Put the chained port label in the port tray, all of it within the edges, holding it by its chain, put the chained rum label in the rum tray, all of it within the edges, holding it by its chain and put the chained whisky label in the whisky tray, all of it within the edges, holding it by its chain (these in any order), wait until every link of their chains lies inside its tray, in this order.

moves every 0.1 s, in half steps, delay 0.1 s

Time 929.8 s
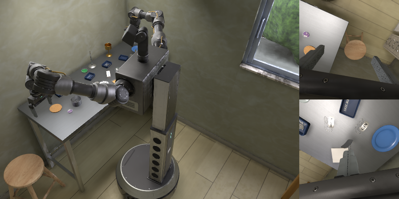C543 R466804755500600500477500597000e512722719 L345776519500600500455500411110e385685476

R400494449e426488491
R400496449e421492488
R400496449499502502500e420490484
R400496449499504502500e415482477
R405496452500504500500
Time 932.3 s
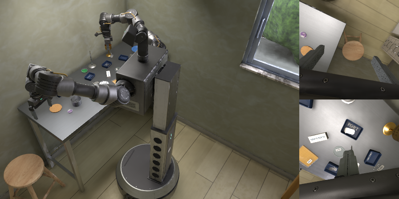C543 R411802727500600500477500597000e467718707 L347776512500600500459500409110e389685471

B500500560
R500500498 B500500566
R500500498 L501498498 B500500572
B500500575
B500500576
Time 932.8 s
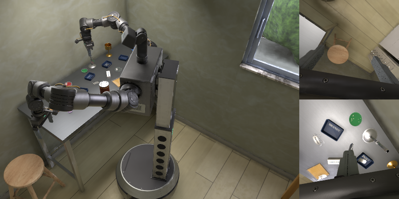C543 R370802697500600500452500588000e426718690 L364776473500600500484500401110e419685441

B500500577
B500500575
B500500571
B500500564
B500500556
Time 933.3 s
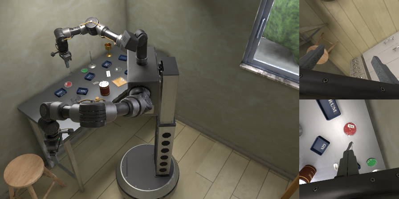C543 R337802654500600500430500571000e393718664 L394776437500600500512500401110e455685423

R501500504 B500500547
L499498504 B500500537
R501500504 B500500525
B500500514
R501500506 L497500505
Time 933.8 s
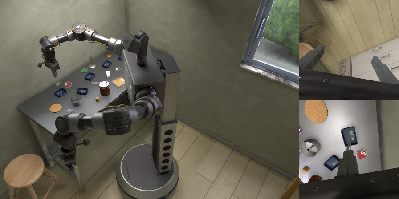C543 R326802631500600500421500561000e382718651 L412776424500600500526500403110e471685419

hold
hold
hold
L501500498
hold
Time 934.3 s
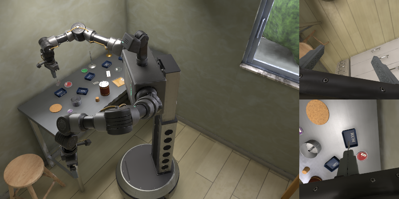C543 R325802630500600500420500560000e381718650 L412776424500600500527500404110e472685418

hold
hold
hold
hold
hold
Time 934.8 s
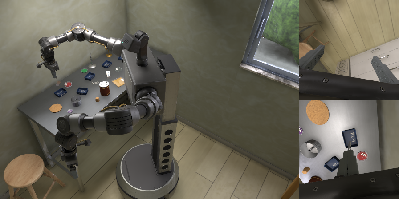C543 R325802630500600500420500560000e381718650 L412776423500600500527500404110e472685418

R500508502
R501520504
R499540506
R499556506
R499566504
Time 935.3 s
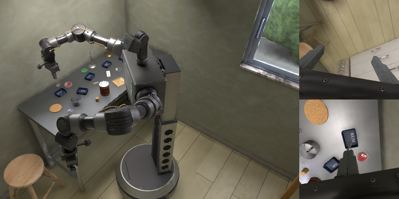C543 R325808631500600500420500560000e381723651 L412776423500600500527500404110e472685418

R500566502
R502556500
R500544500
R500536500
R500534500
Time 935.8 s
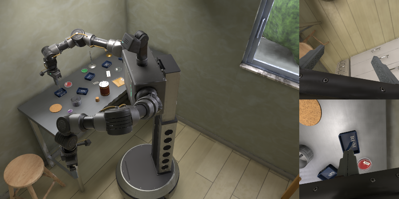C543 R325822631500600500420500560000e380730650 L412776423500600500527500404110e472685418

R502534500
R500532500
R500532500
R500532500
R500534500
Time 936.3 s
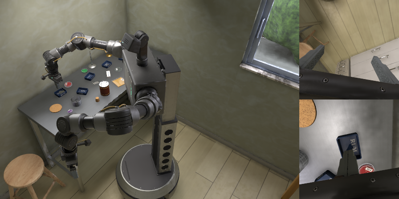C543 R325830631500600500420500560000e379735649 L412776423500600500527500404110e472685418

R500534500
R500530500
R500524500
hold
R500504500
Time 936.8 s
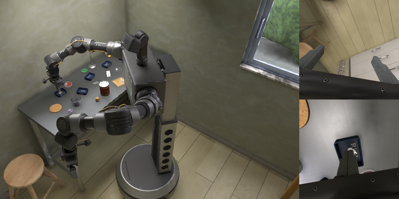C543 R325839631500600500420500560000e378741647 L412776423500600500527500404110e472685418

hold
hold
hold
hold
R500498498
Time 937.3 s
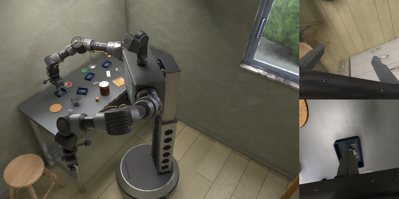C543 R325839631500600500420500560000e378741647 L412776423500600500527500404110e472685418

hold
hold
R500500500
hold
hold
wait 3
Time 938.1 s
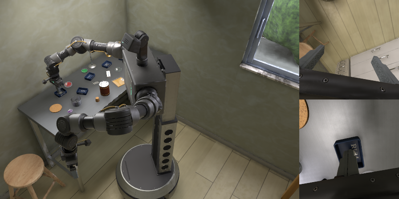C543 R325839631500600500420500560000e378741646 L412776423500600500527500404110e472685418

hold
hold
hold
hold
hold
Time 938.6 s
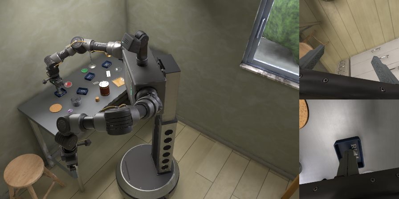C543 R325839631500600500420500560000e378741646 L412776423500600500527500404110e472685418

hold
hold
hold
hold
hold
hold
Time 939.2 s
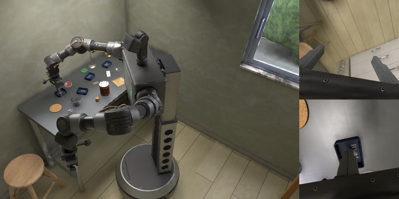C543 R325839631500600500420500560000e378741646 L412776423500600500527500404110e472685418

hold
hold
hold
hold
hold
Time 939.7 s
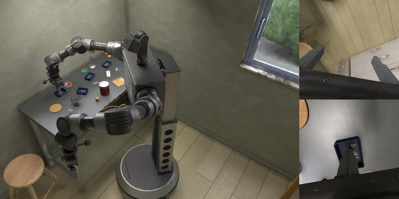C543 R325839631500600500420500560000e378741646 L412776423500600500527500404110e472685418

hold
hold
hold
hold
hold
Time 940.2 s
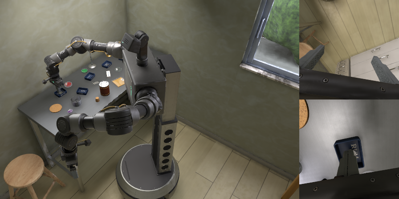C543 R325839631500600500420500560000e378741646 L412776423500600500527500404110e472685418

hold
hold
hold
hold
hold
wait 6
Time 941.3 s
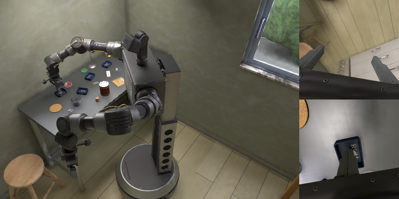C543 R325839631500600500420500560000e378741646 L412776423500600500527500404110e472685418

hold
hold
hold
hold
hold
